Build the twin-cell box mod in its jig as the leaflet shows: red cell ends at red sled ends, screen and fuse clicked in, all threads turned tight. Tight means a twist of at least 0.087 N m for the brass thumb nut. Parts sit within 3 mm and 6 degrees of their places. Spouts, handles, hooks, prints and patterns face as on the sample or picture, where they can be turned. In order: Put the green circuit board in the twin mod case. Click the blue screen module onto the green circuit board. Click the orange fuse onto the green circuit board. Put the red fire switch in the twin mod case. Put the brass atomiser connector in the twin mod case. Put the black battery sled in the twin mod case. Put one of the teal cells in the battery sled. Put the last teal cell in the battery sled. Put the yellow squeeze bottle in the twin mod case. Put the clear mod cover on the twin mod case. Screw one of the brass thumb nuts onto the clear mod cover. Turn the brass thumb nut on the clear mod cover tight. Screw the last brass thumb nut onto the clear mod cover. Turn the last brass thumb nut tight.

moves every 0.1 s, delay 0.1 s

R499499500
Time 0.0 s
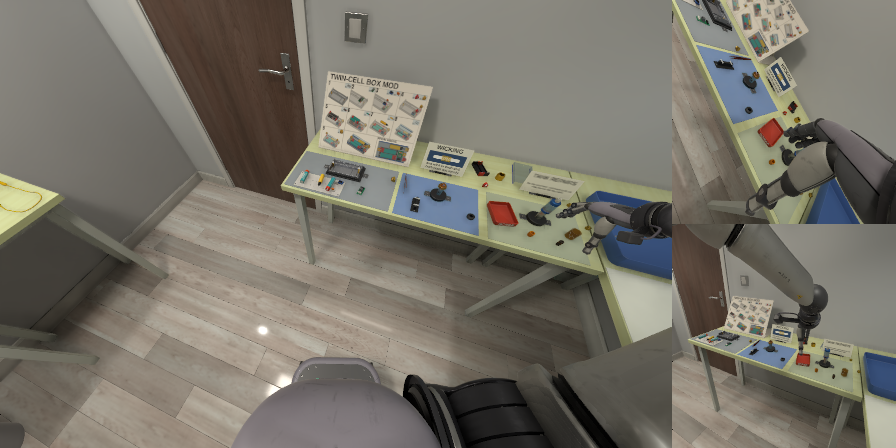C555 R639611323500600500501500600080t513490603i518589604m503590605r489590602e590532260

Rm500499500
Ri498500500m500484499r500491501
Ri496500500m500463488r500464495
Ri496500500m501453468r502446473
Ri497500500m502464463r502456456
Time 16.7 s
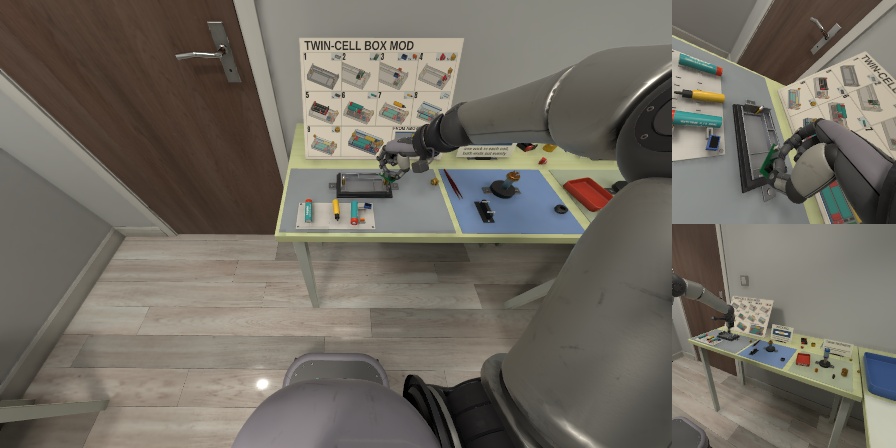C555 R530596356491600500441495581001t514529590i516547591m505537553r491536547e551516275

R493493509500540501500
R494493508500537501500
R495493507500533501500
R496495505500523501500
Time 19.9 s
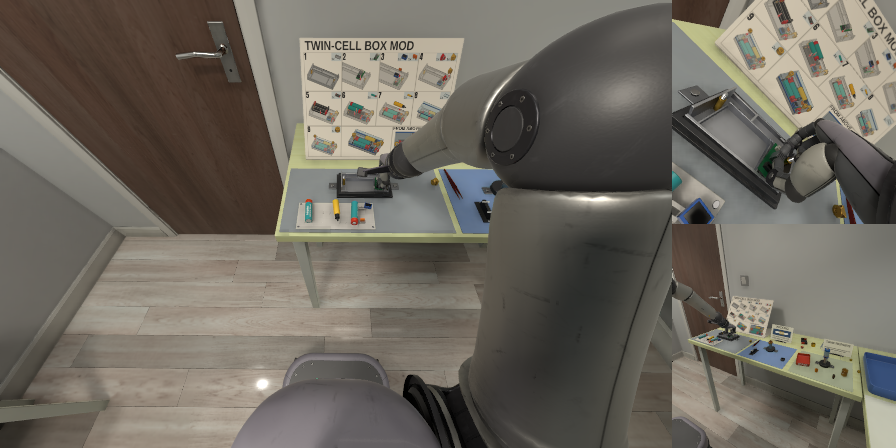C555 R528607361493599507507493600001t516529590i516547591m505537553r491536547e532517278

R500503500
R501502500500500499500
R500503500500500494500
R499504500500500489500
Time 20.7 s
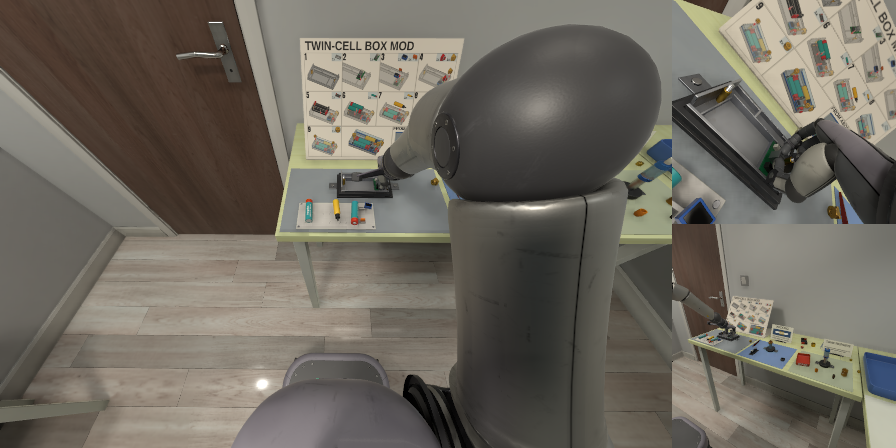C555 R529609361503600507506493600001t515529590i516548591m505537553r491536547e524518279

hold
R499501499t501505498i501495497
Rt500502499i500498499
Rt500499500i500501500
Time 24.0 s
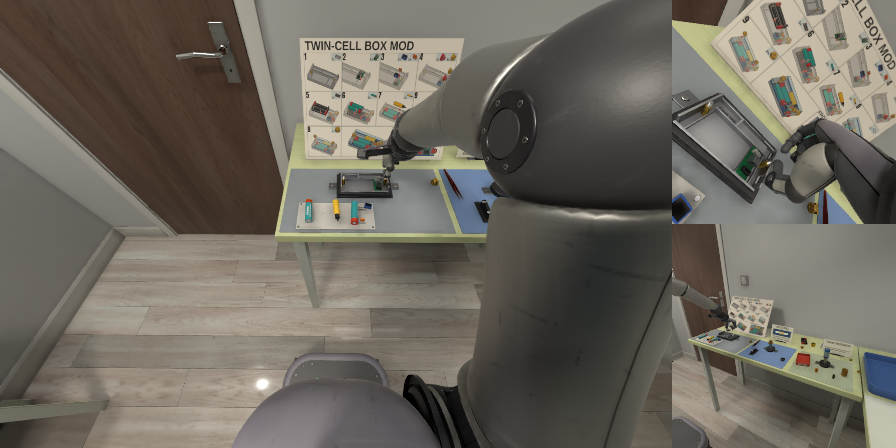C555 R530598361500600500506500600005t515527591i515552592m505537562r491534555e529514275

R483526499500496500500t500503500i500495500
R486527499500496500500t500503500i500495500
R491522499t500503500i501495500
R496514500t500504500
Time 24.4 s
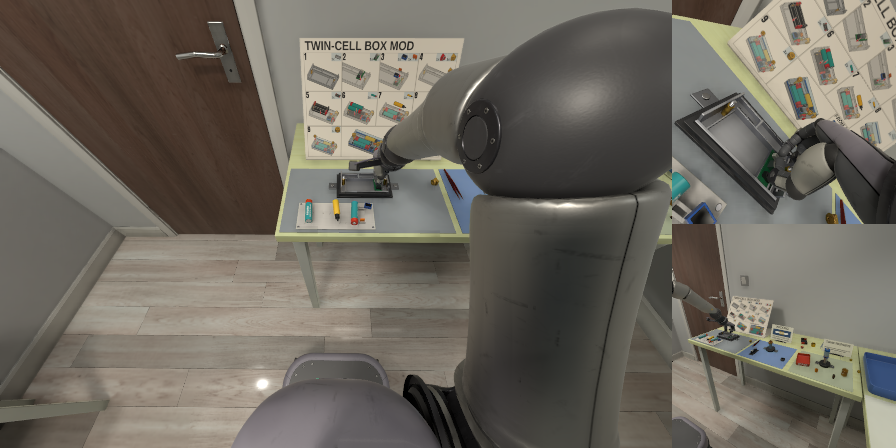C555 R525606361500600500501500600000t514531591i516546592m505537562r491534555e528517278

Rt500504500
Rt500500499i500499499
Rt501503498i501495498m500500499r500500499
Rt501502498i501496498m500500497r500500498
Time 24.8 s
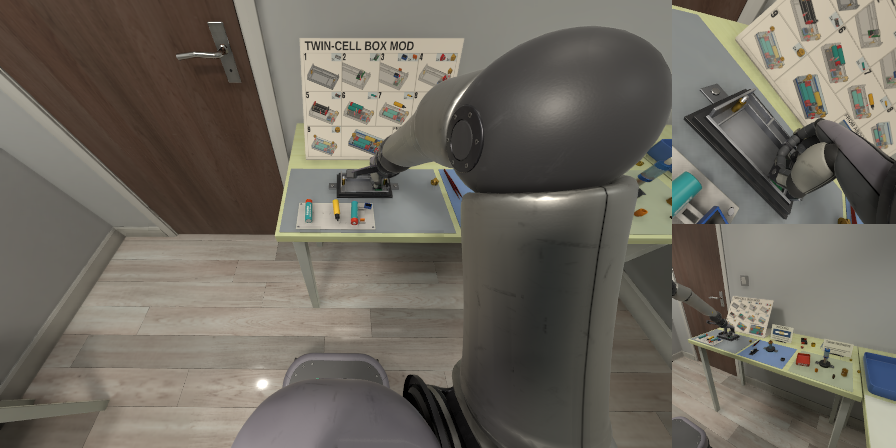C555 R524610361500600500500500600000t514534591i516544592m505537562r491534555e528519280

Ri500497498
Rm500500497r500500498
R501499499t500502499m500500498r500500498
R503499499
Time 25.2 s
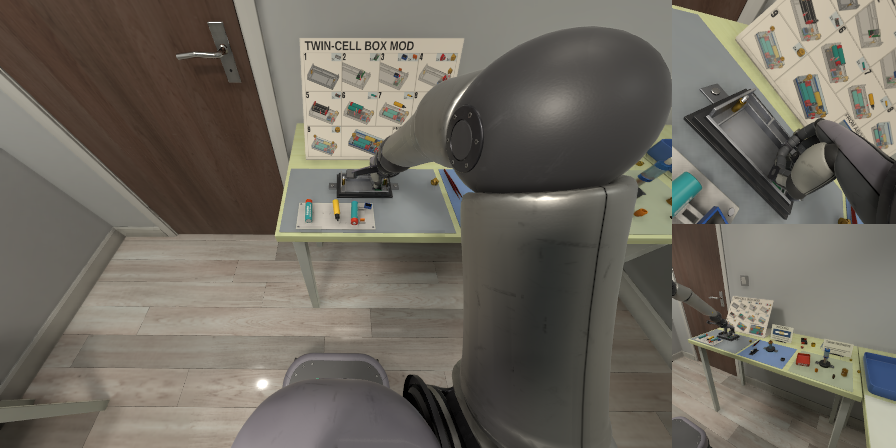C555 R524610361500600500500500600000t515534590i516543591m505537559r491534553e528519280

R504499499m500500499
R504499500r500501499
R502496500
R500491499
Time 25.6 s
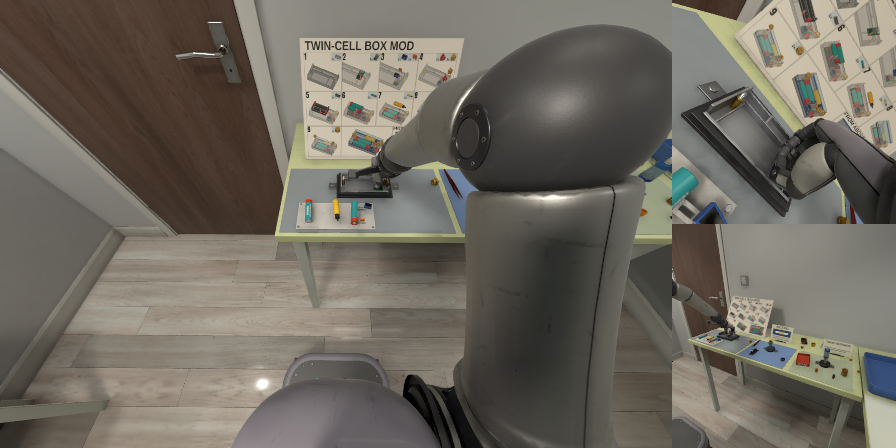C555 R525610361500600500500500600000t514534590i516542591m505537558r491534551e529519280

R499483499
R502475499t500501499
R504472499i500498499
R507473500
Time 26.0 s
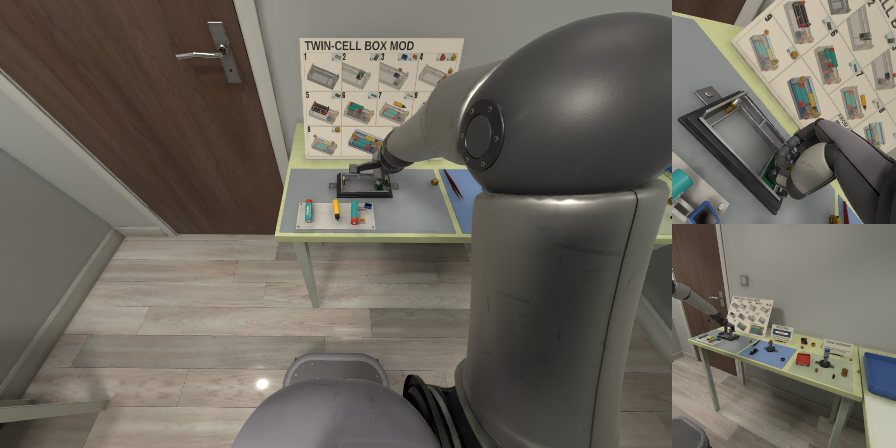C555 R526606361500600500500500600000t514533590i516542591m505537558r491535551e529517278

R505481499i501499499
R503489499
hold
hold
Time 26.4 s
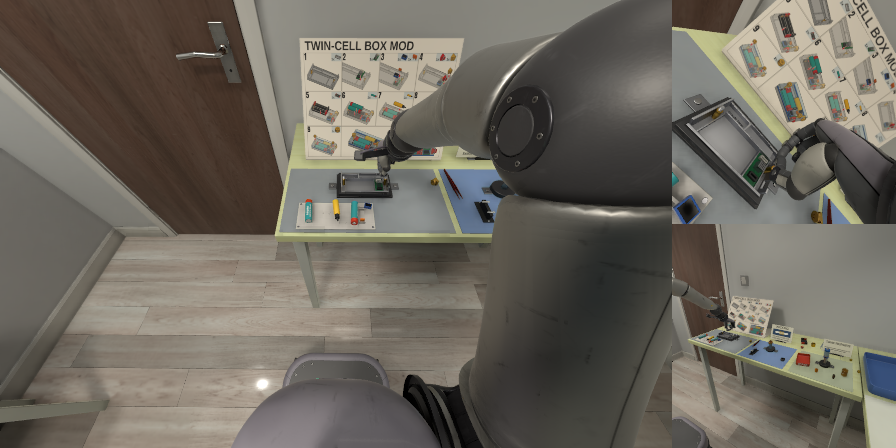C555 R527598361500600500500500600000t514533590i517543591m505537558r491535551e530514275

Ri500498499
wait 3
Rt501501500i500500501
Rt500494508i498510510
Rt499478514i496528515m500500502r500499501
Rt498465513i496541511m500500504r500499503
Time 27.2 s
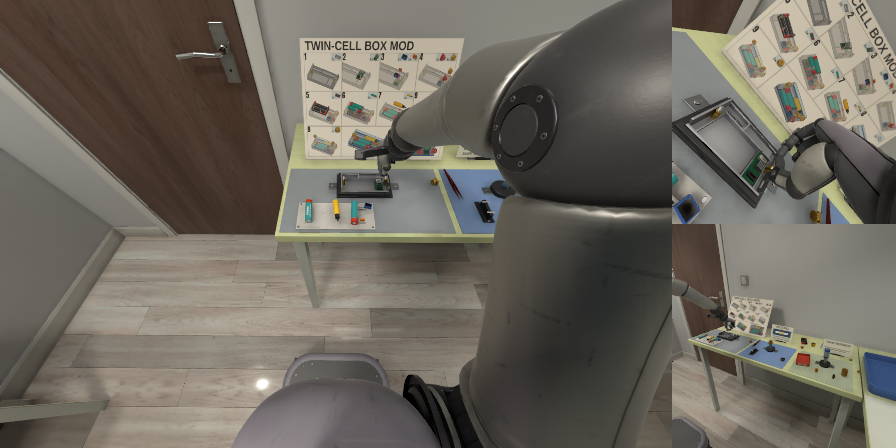C555 R528598361500600500500500600000t515530594i516548598m505537558r491535551e530514274

Rt499466507i498536503m500500504r500499504
Rm500500503
Rt500488498r500500502
Rt500494498
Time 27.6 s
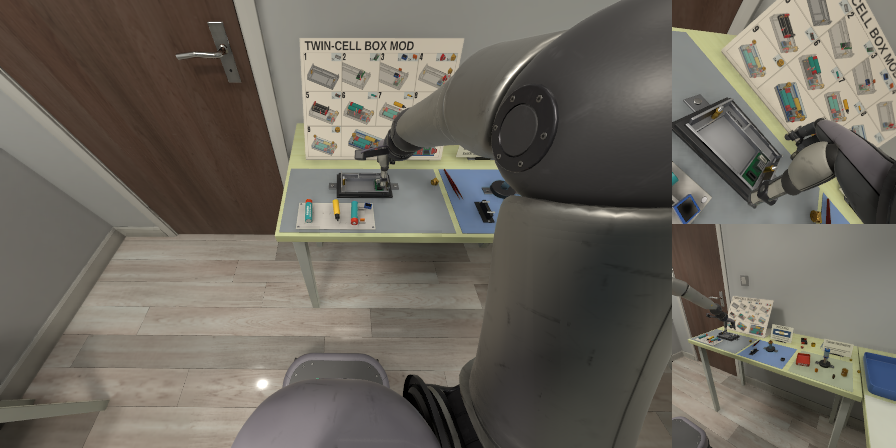C555 R528598361500600500500500600055t513494605i513587605m505537562r491534555e530514274

hold
hold
hold
Re506500501
Re512500501
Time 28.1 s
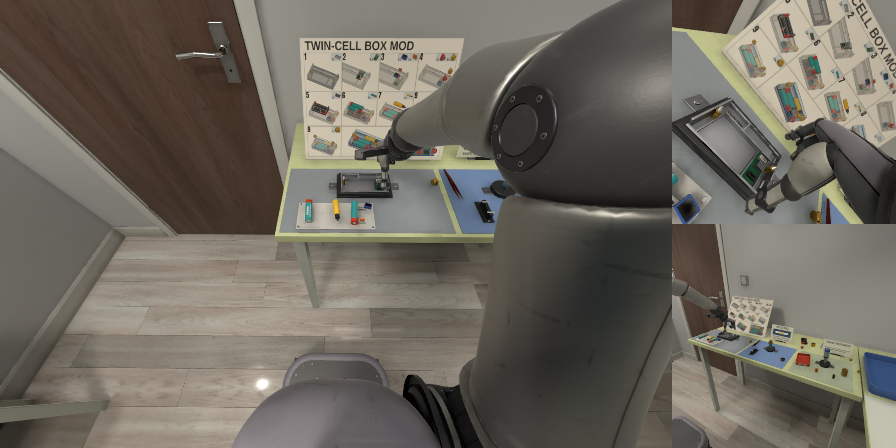C555 R528598361500600500500500600060t513489603i513587604m505537562r491534555e530514274

Re518500502
Re519500502
Re520500502
Re521501502
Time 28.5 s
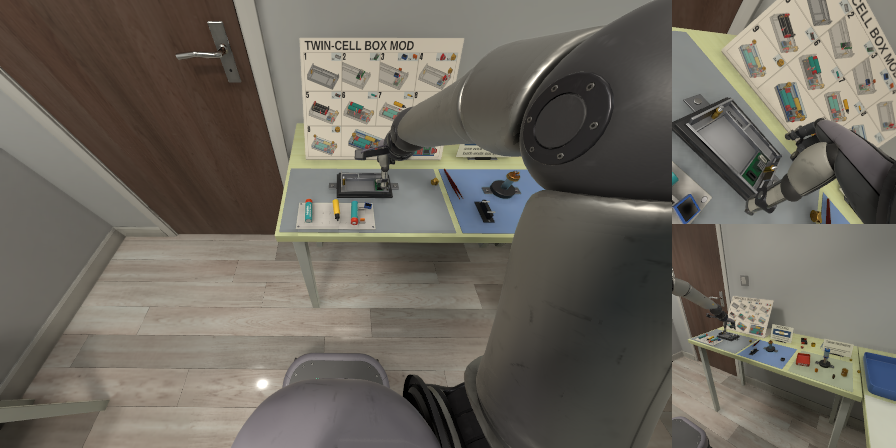C555 R528598361500600500500500600060t513489603i513587604m505537562r491534555e535514275

Re523502503
Re525504503
Re528505504
R499500500e531508504
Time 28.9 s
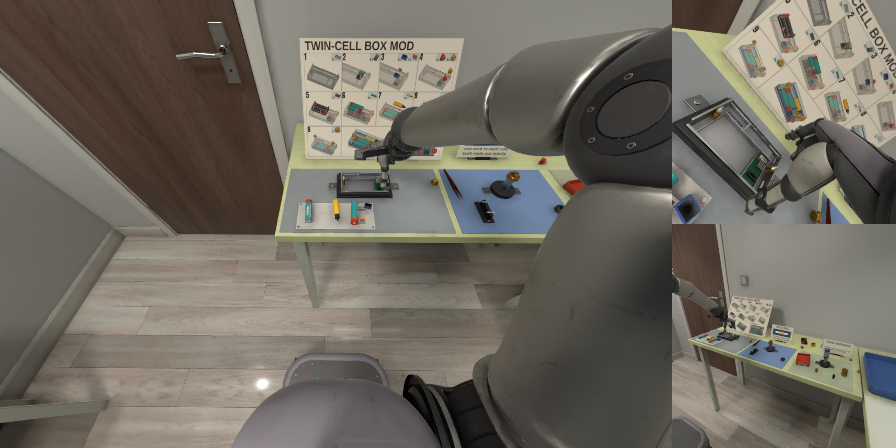C555 R528598361500600500500500600060t513489603i513587604m505537562r491534555e543514276

Re535511505
R499500500500500500500e539515506
Re542519507
R500499499500502500500t500509502i500496501e539521507
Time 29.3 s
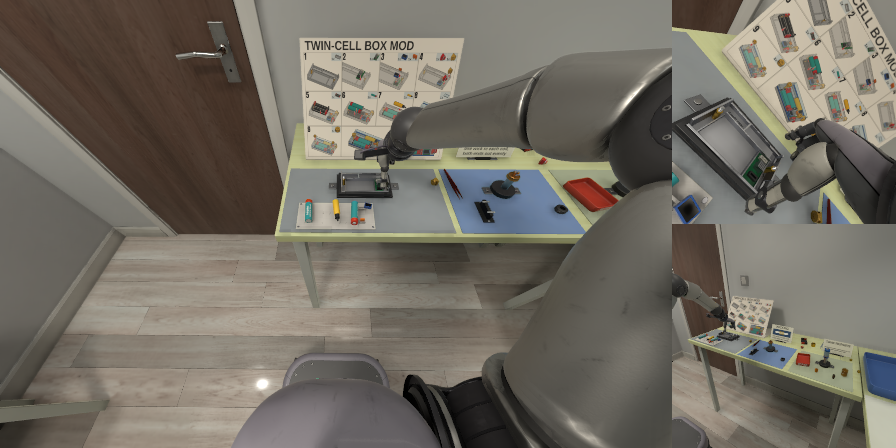C555 R527598361500600500500500600060t513489603i513587604m505537562r491534555e554518277

R498499495501510500500t500517502i500488501e517510503
R496499491501521500500i500488500e491496500
R492499486501530499500t500512500i500491499e469485497
R492500484501536499500t500510499i500492499
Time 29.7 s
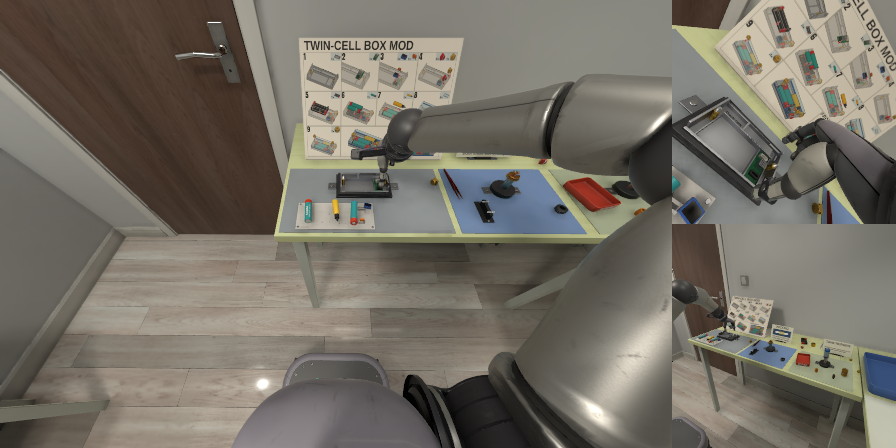C555 R527598360500600500510500599041t513503605i513576606m505537562r491534555e561522278

R492502483501539499500t500512499i500488500
R493502483501540500500t500512500i500487500
R492502483501540499500t500501500i500498500e461497503
R492503484501539499500t500505499i500495499m500500499r500500499e465501505
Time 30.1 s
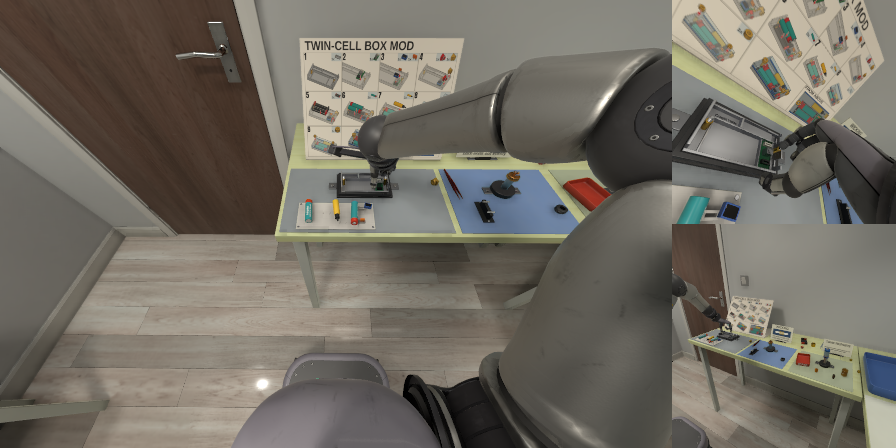C555 R525599354501600501552498585022t513516604i513564605m505537562r491534555e547517278

R492504484501539499500t500502500i500496500m499500500r501500500e467505507
R492504484501539499500i500496500m500500501e468507508
R492504483501539499500i500499500m500500501e471509509
R492503483500539499500t500507499i501493499m500500499r500500499e474511510
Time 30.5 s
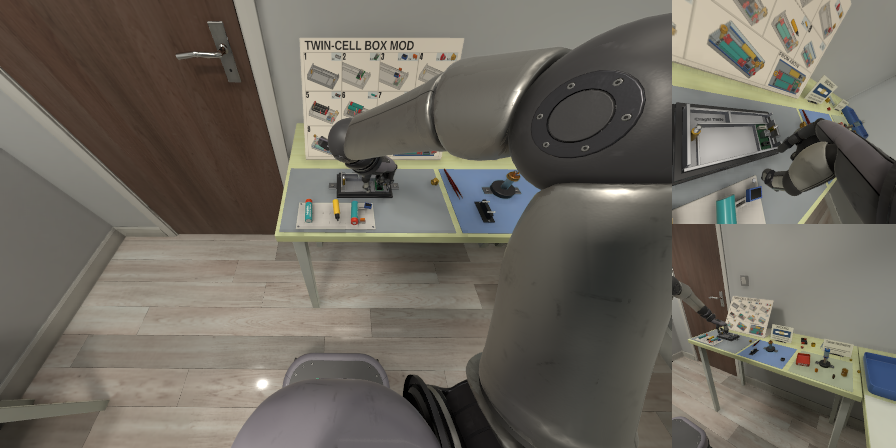C555 R522600349502600502585497553017t513519604i513560605m505536562r492534555e536518280

R492504483500539499500t500502500i500498500m500500499r499500500e479513512
R492504483500539499500t500506499i500494499m500500498r499500499e486515514
R493505484500536499500t499498501i499503501m500500501r500500501e490515514
R494504486500531499500
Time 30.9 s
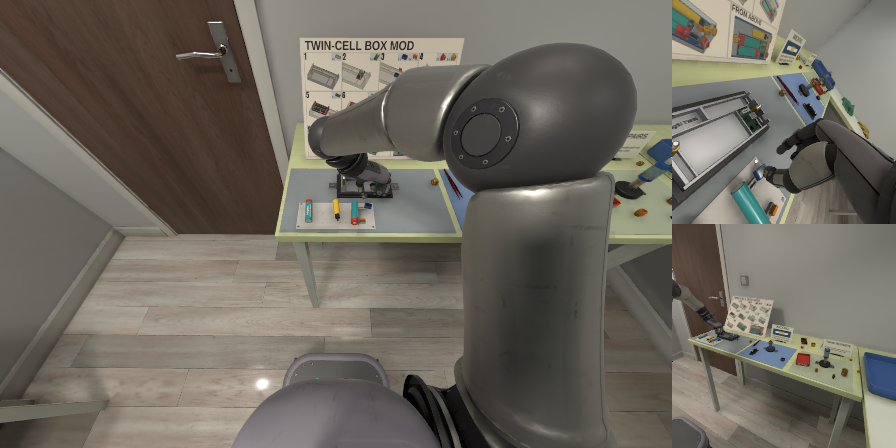C555 R520601343504600501600496508011t513523604i513556605m505536561r492534555e528522284

R496502491500521499500r500500501
hold
hold
hold
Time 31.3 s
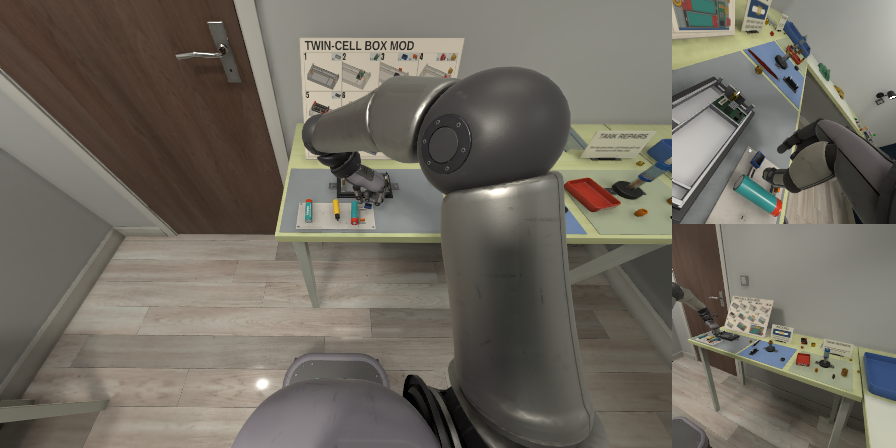C555 R518603340505600500598495479014t513521605i513559606m505536562r492534556e526525286

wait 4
R500500499
hold
R501500500
hold
hold
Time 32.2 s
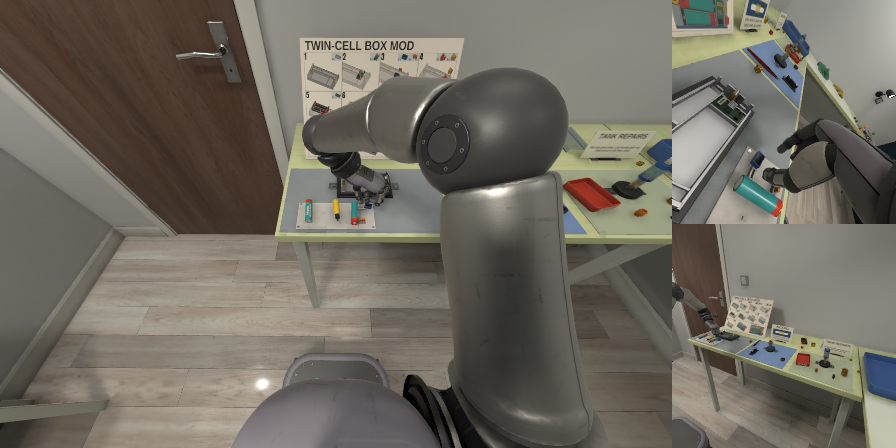C555 R519603340505600499598495479014t513521605i513559606m505536562r492534556e526525286

hold
R500503503499499501500
R501508506
R502512507499498501500
R502513505500498501500
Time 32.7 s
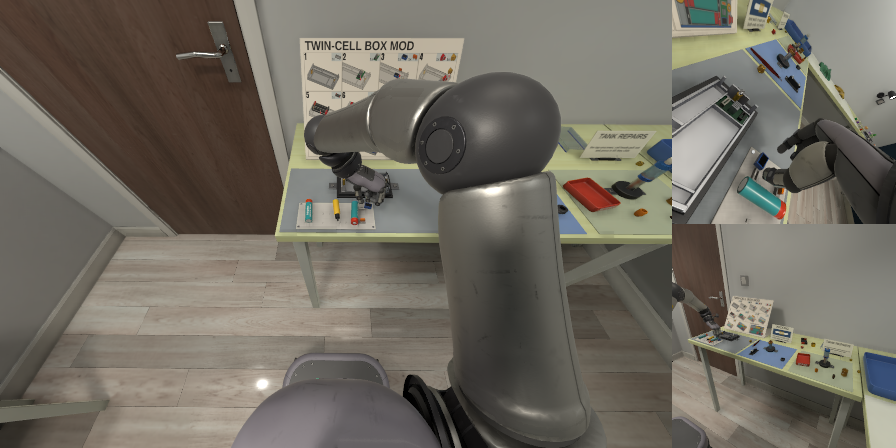C555 R519604341505600498598495480014t513521605i513559606m505536562r492534556e526526288

R501512502
R500510500
R500507500
hold
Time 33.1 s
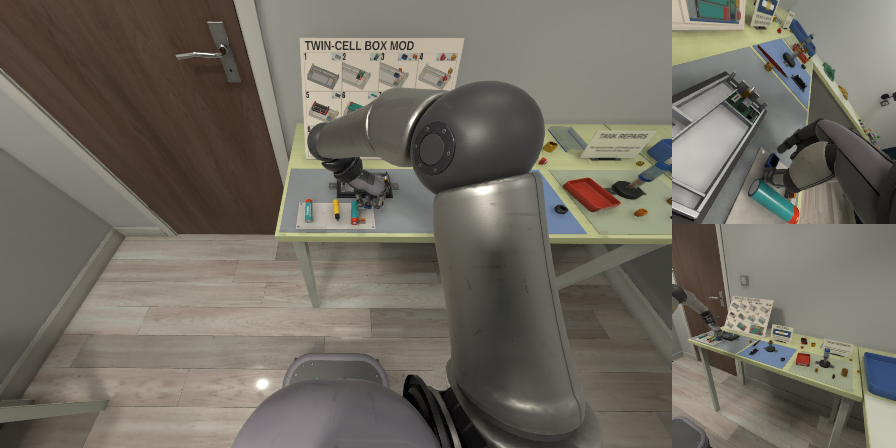C555 R520608342504600499598496482014t512521605i513559606m505536562r492534556e526528289

Rt500499500
hold
Rt501498500
hold
R500500499500501500500
R500498499499504500500
R500498500499511503500
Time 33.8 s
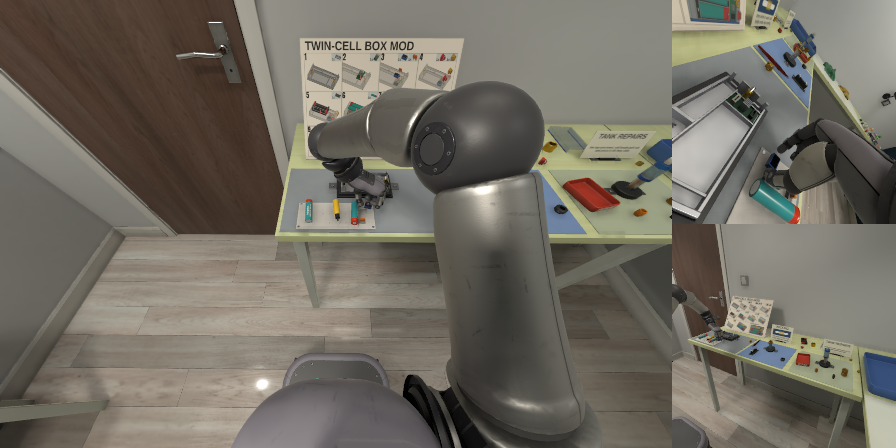C555 R520608342503600499598497481014t512521604i513559606m505536562r492534556e526528290

R500500501498517505500
R500502500499516505500
R500503500499510503500t500501500e506507507
R500503499
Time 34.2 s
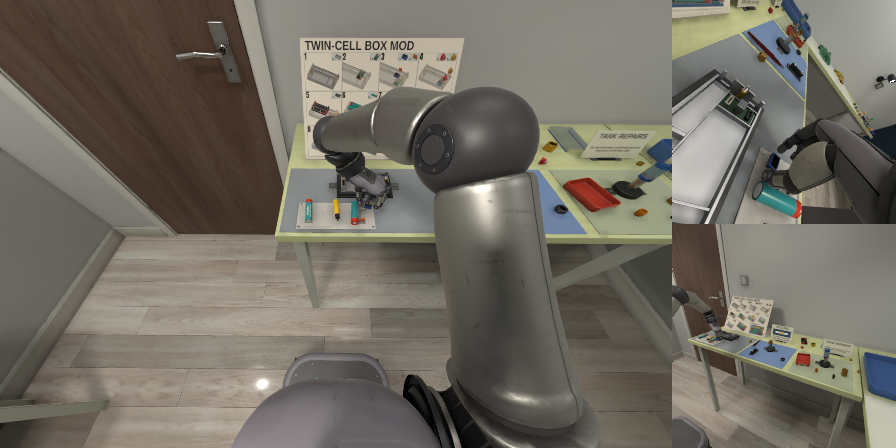C555 R520609342498600497594501467015t513519605i513559606m505536562r492534556e527530291

hold
hold
hold
Rt500504500i500495500
Rt500505500i500494500
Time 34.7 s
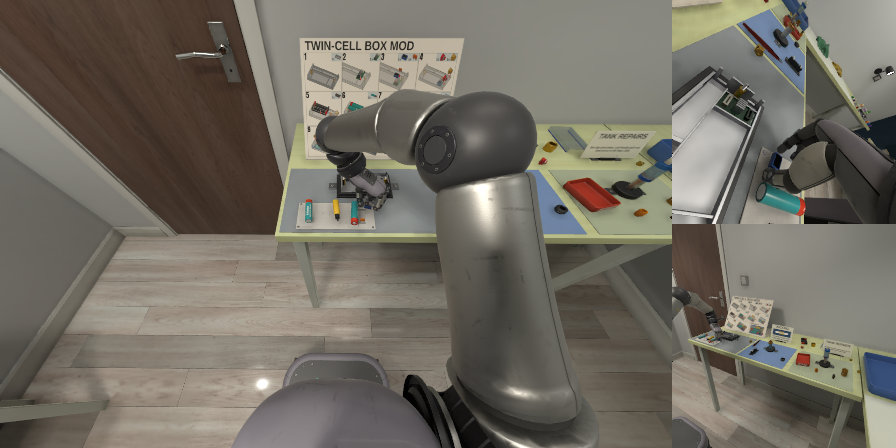C555 R520610342497600497593501463015t513520605i513559606m505536562r492534556e528531292

Ri500494500
Rt500504500i501493500
Rt499501500i500498500
Rt500507498i501492497m500500499r500500499
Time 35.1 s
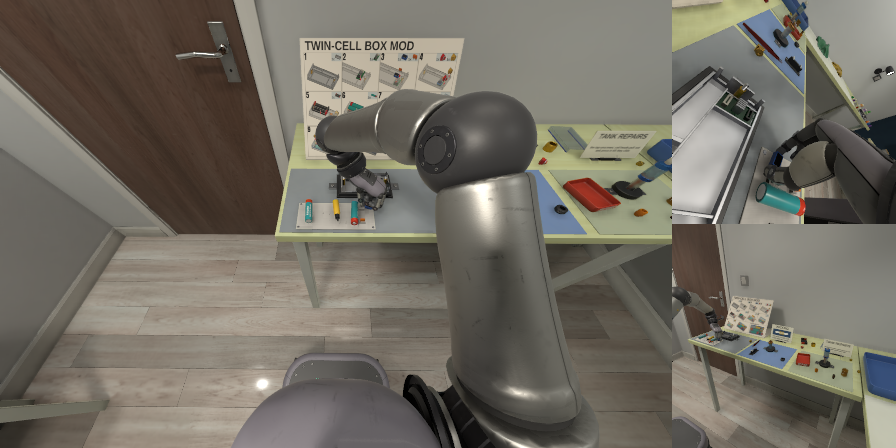C555 R520610342497600497593501463008t513524605i513554606m505536562r492534556e528531292

Rt501513496i502486495m500500497r500500497
Rt502518494i503483493
Rm500500497
Rt502518494i503483494m500500497r500500498
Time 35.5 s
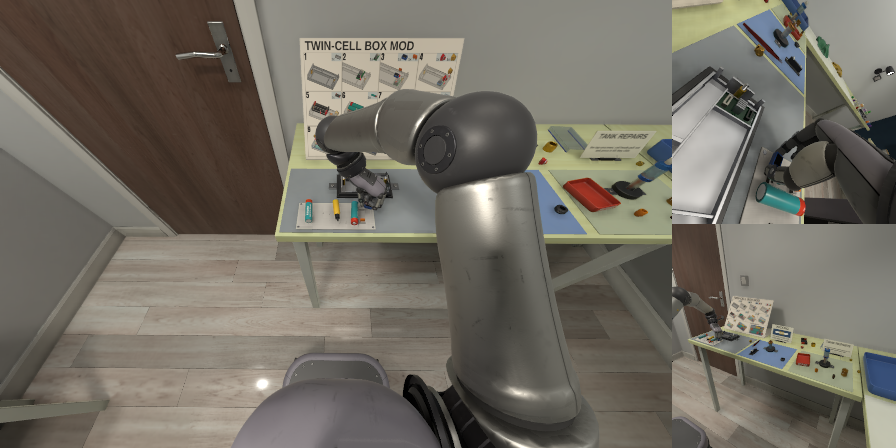C555 R520610342497600497593501463006t513525604i513552605m505537560r492534553e528531292

Rr500500498
Rm500500497r500500498
hold
Rm500500497r500500498
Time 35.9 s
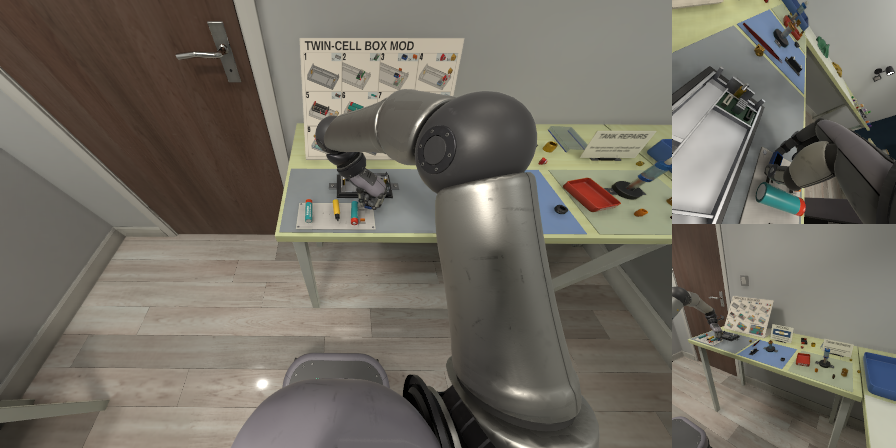C555 R520610342497600497593501463006t513525604i514552606m505537557r492534551e528531292

R499498499
R499492499
R500485501m500501498r500501498
R506479510499495499500
R513477521498489499500
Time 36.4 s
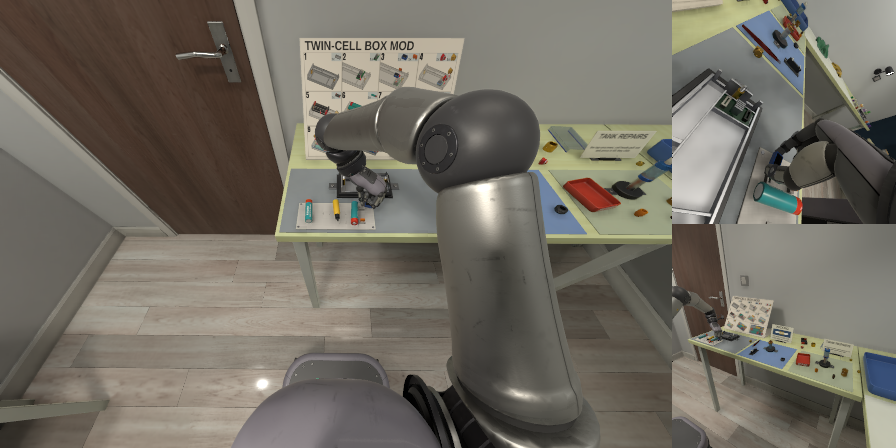C555 R519608342497600497593501463006t513525604i514552606m505537554r492534549e528530291

R520480534497481498500
R524486541497478497500r500501499
R519499533498482497500
R511511520499489498500e504515510
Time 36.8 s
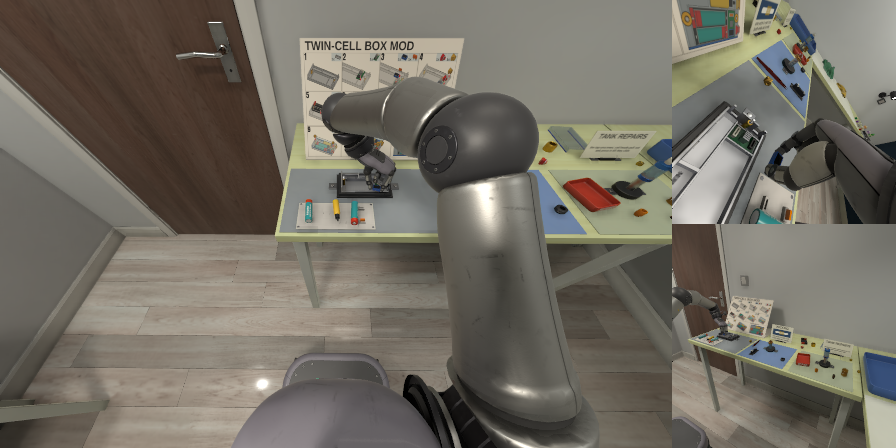C555 R525601352500600493598499480006t513526604i514552606m505538553r492535547e529532293

R504513507
R501508501500498500500
hold
hold
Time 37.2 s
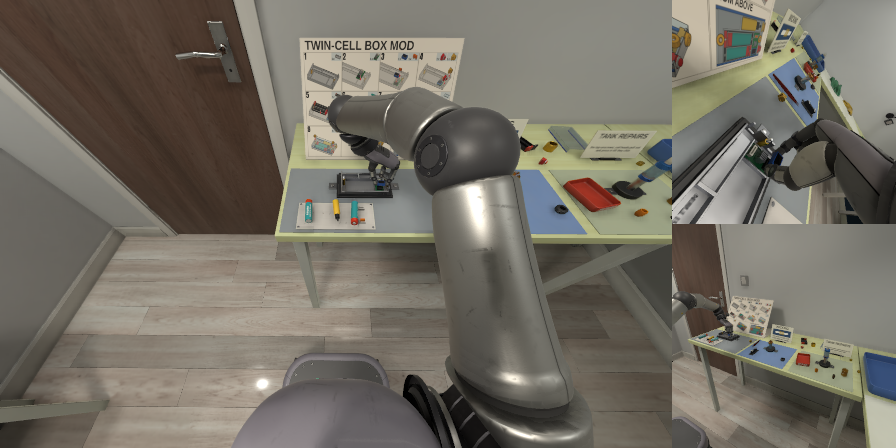C555 R528604357502600492599497490006t513526604i514552606m505538553r492536547e530536296

R499499499
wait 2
R499500500502500500500
R498501500503499500500
R498502500503499500500
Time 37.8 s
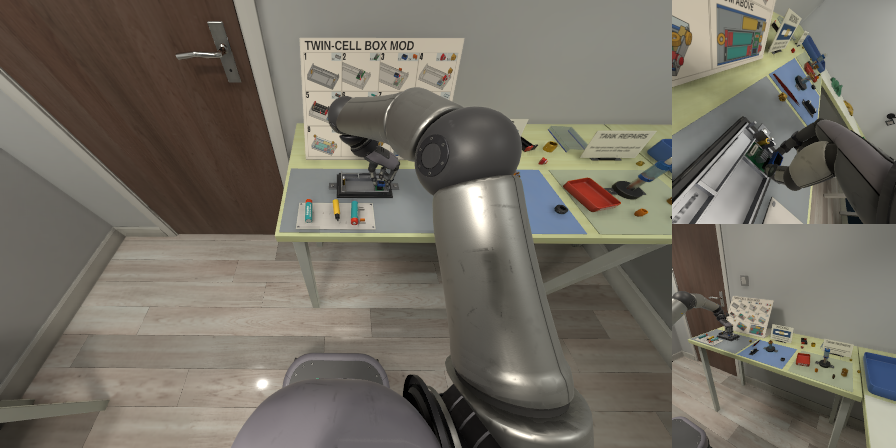C555 R528604357502600493600497490006t513526604i514552606m505538553r492536547e530536296

hold
R499502499
R500502500t503517494
hold
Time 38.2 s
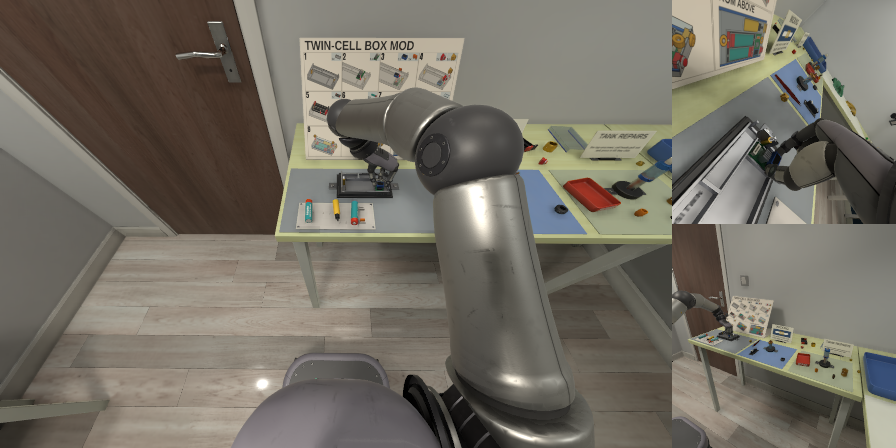C555 R528605357502600495600498491006t513526604i514551606m505538553r492536547e530536295

hold
hold
hold
hold
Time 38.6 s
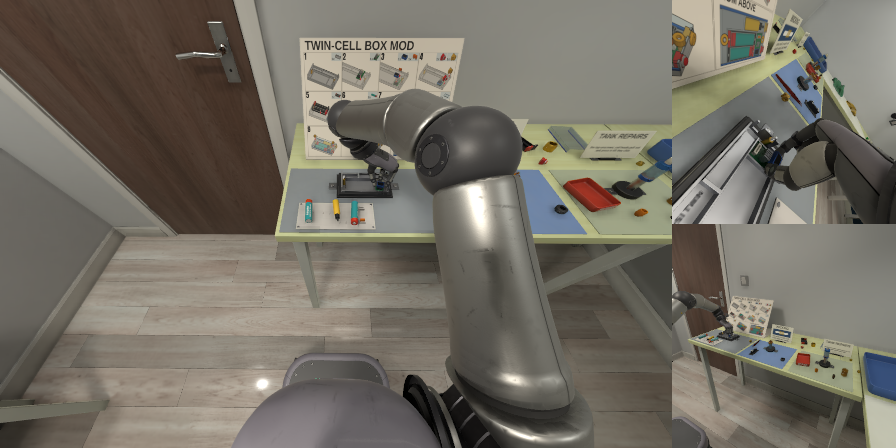C555 R528606358502600495600498491006t513526604i514552606m505538553r492536547e530536295

Rt503521492i503479491
Rt505532484i506469482m500500501r500500501
R500500499t506537479i508464477
R500501499t506538478i508463476m501500500
